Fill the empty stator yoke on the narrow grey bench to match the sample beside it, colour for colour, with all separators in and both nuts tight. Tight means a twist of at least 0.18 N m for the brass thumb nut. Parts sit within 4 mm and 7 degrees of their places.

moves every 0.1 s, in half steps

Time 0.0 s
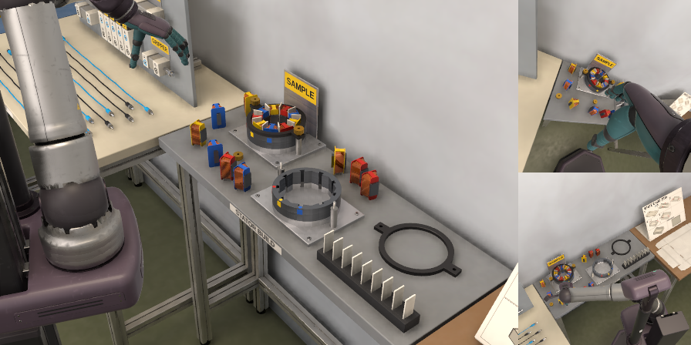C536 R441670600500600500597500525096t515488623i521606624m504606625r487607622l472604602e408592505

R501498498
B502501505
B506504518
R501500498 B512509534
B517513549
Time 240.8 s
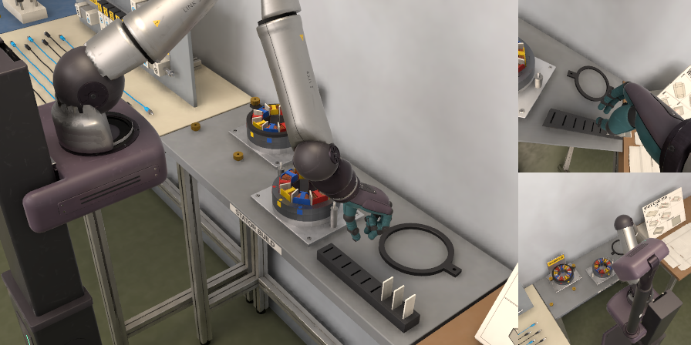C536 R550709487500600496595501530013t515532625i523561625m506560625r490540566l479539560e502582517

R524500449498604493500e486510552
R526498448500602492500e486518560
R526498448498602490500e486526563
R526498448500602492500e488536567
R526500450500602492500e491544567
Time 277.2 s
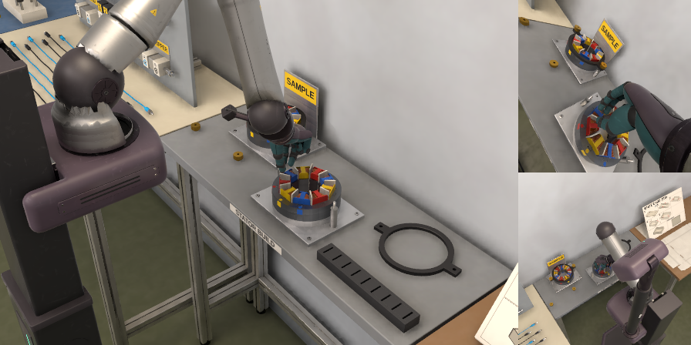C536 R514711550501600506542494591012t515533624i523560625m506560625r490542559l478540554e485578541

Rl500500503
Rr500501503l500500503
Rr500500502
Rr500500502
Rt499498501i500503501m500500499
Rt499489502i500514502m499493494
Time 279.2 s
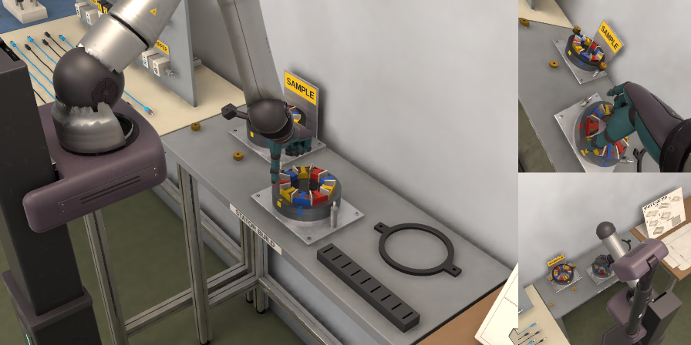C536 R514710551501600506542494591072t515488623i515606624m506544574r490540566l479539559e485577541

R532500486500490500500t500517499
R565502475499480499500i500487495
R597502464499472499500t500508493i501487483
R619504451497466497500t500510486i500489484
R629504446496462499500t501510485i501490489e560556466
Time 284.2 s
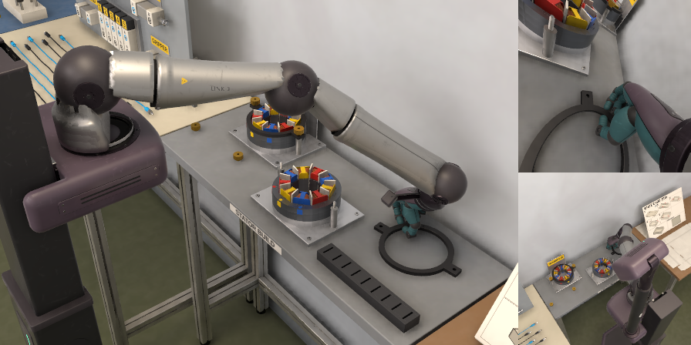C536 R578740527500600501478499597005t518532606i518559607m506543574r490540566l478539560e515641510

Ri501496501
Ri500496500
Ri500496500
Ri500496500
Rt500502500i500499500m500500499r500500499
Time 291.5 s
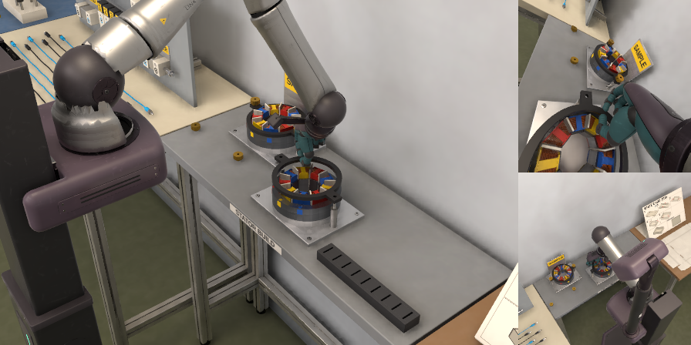C536 R525718564496600501485498599001t519533607i520554608m506545562r490543556l478542551e490592547

hold
R499498499
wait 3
R500502500
R500504500
R500508500
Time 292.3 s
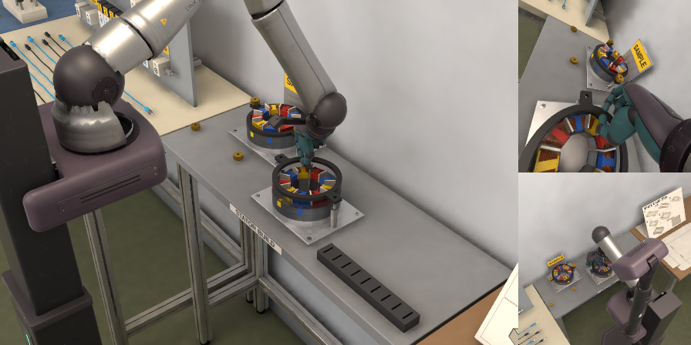C536 R525719564496600502485498599001t519533607i520554608m506545562r490543556l478542551e491593547

R499508499
R499508499501500499500
R499508499
hold
hold
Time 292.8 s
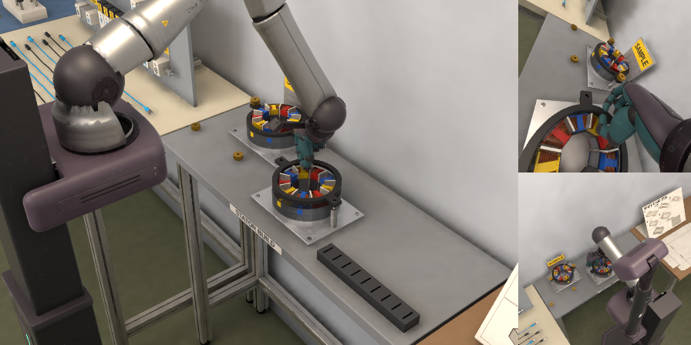C536 R525721564497600502485497599001t519533607i520554608m506545562r490543556l478542551e492594547

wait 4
R500498497
Rt499506497i502488492
hold
hold
R500498497504500501500
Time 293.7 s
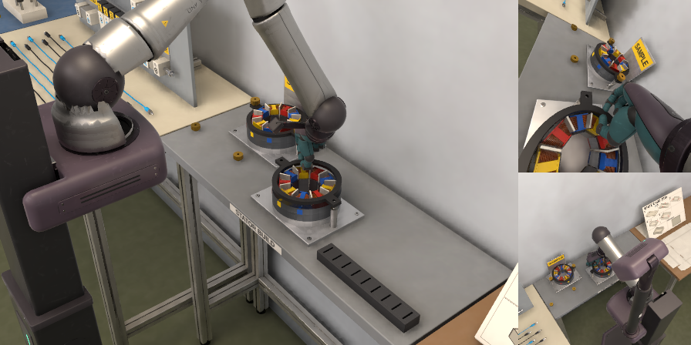C536 R525721564497600502485497599002t518533607i519554608m506545562r490543556l478542551e492594547

R500498497507500501500
R500498497511500502500
R500498497513500501500
R500498497513500501500
R500498497510500501500
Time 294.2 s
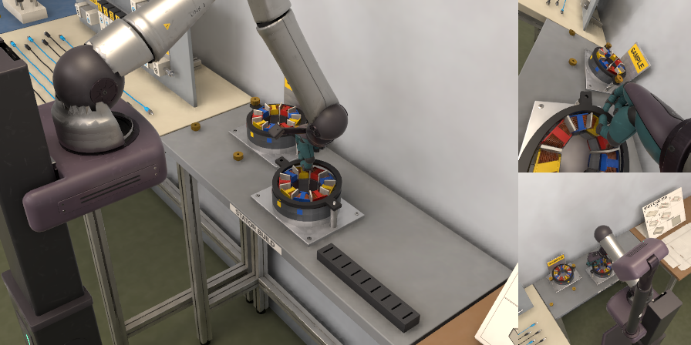C536 R525720564496599510485490598002t518533607i519554608m506545562r490543556l478542551e494595544

R500500497507500501500
R500500497
hold
hold
Rt500503498i502494496
Rt500500501i500499500
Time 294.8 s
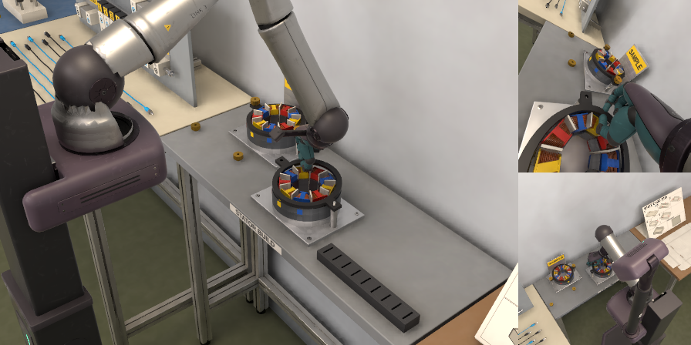C536 R525720564495599513485487598002t519533607i519554608m506545562r490543556l478542551e496596543

Rt500498500i500502500
Rt500495501i499504500
Rt499492499i498511499m500499503r500499502l500499501
Rt498491500i498510499m500499506r500498504l500500503
Rt498492500i499506499r500499503l500499503
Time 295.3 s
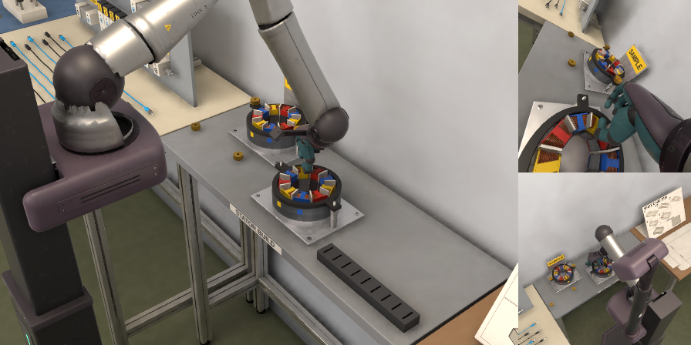C536 R525720564495599513485487598014t518525606i517565608m507544567r490541559l478541553e496596543

Rm500500506r500499506l501498506
R499490499m500500506
R499470499t499499500m500499505r500499505l500500503
R499450499t499500500r500500502l500500502
R499440499t500506499r500500502
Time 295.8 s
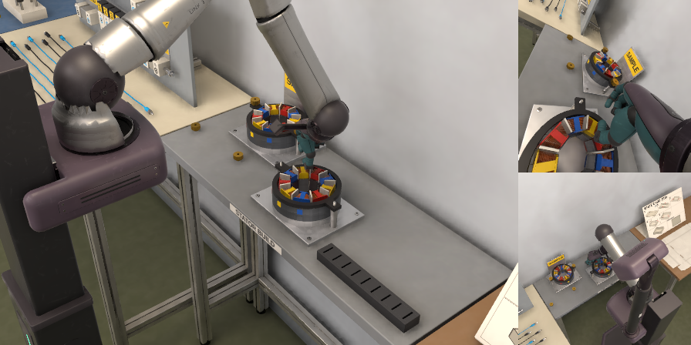C536 R525715564495599513485487598017t517523606i517565607m507543574r490540565l478540558e494593543

R497448497t501506499
Rt501505499m500500501l501500501
R500486497t501502500
Rt500501501
hold
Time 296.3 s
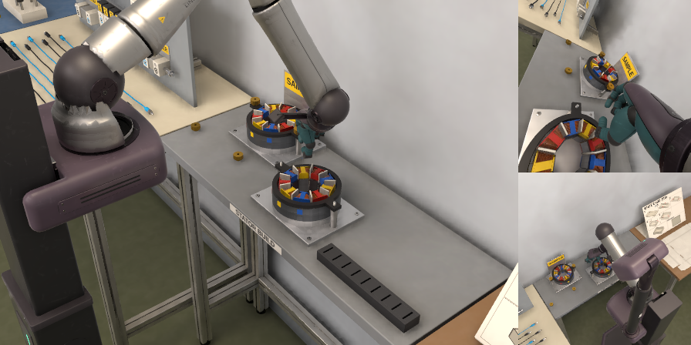C536 R525710564495599513485487598010t517529606i517565607m507543574r490540566l479539560e492587542

hold
Ri500500501
Rt500497504i500503505m499500504
Rt500487513i500516515m499504520
Rt501475518i502530517m498525542
Rt499466513i505533510m500549544
Rt499473504i506523501m500557528
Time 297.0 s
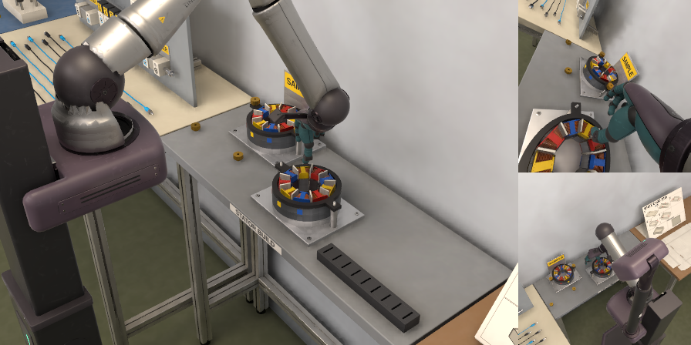C536 R525710564495599513485487598047t518510623i518590626m504555608r490540566l479539560e492587542

Rt498485498i505510498m502536508
Rt498494498m501519500
hold
hold
Rt500499500
hold
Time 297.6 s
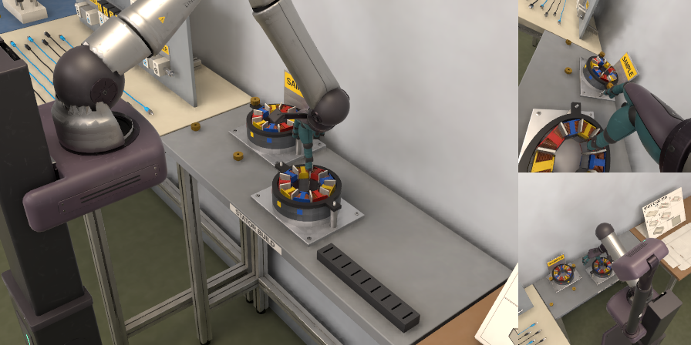C536 R525710564495599513485487598096t515488623i524604625m506606625r490540566l479539560e492587542

hold
hold
R490488508t500506501i500493500m500492500
R476478521t500511501i500488500m500488500
R447476550499502499500t500512501i500489500m500488500
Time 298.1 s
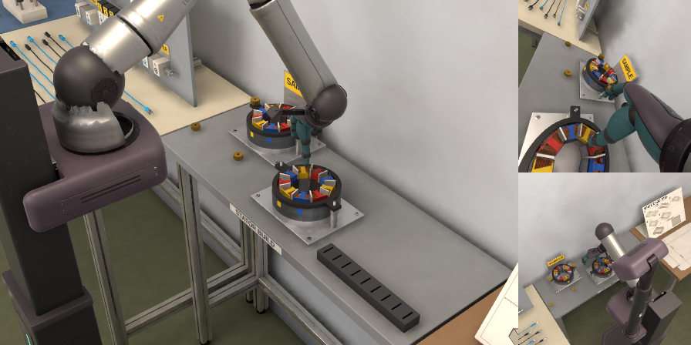C536 R523708566495599513485487598084t515496624i524594625m506597625r490540566l479539560e490586542

R419484575496502499500t500513500i500489500m500488500
R399492595494502497500t500512500i500488500m500488500
R391498604494502497500t500513500i500488500m500488500
R388498607494502497500t500513500i500488500m500488500
R388498607494502497500t500510500i500495500m500494500
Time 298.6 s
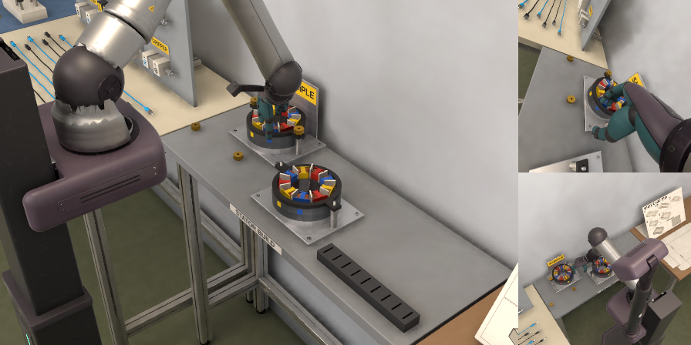C536 R502707588497600509487491599048t515515624i524577626m506579625r490540566l479539560e476579551

R387498605494502497500t500503500i500496500m500495500
R387498605494502497500t500502500i500498500m500496500e419490540
R387498605494502497500m500499500e417494538
R387498605494502497500t500508499i500495499m500496499r500500498l500500498e420498535
R389498605496504499500t500502500i500498500m500499500r501500500l500499500e425502532
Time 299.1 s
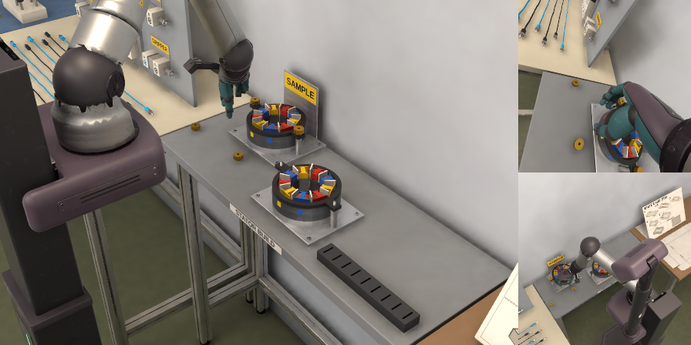C536 R478707611499600504488496599037t515521624i524572625m506574625r490540565l479539559e459576559

R389498605496504499500i500501500
R391502604496502499500r500500501l500500501
R396512598496502496500
R420538574497502497500
R449564545e460564547
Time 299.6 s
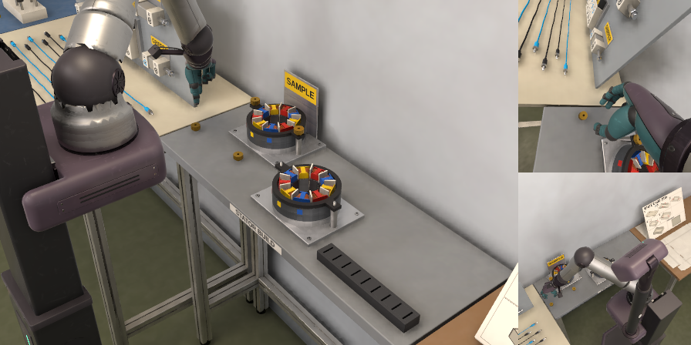C536 R457711631500600500490500600039t515520624i524574625m506574625r490540566l478539560e446580566

R477586520e469578550
R492590506e473582545
R500580500e481574536
R500564497e486562528
R501540496
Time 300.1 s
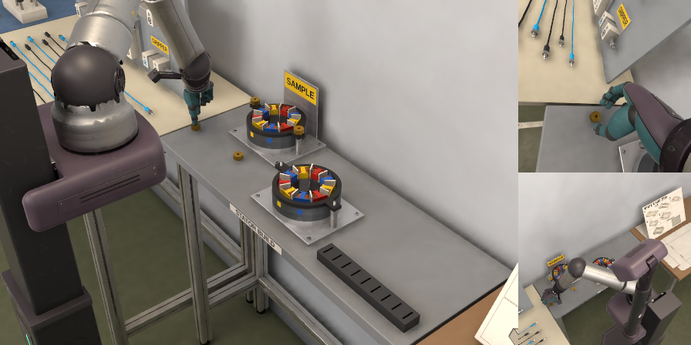C536 R455728633500600500490500600039t515520624i524574625m506574625r490540566l478539560e442595575

hold
R500504497
hold
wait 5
R500508497
R500516497
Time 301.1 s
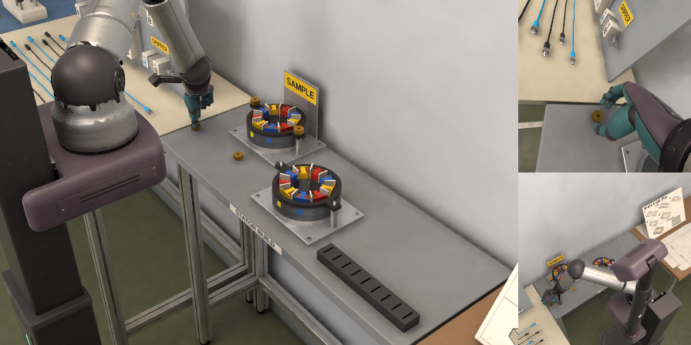C536 R455730633500600500490500600039t515520624i524574625m506574625r490540566l478539560e441598576

R500524497
R500524497
R498516496
R498508496
hold
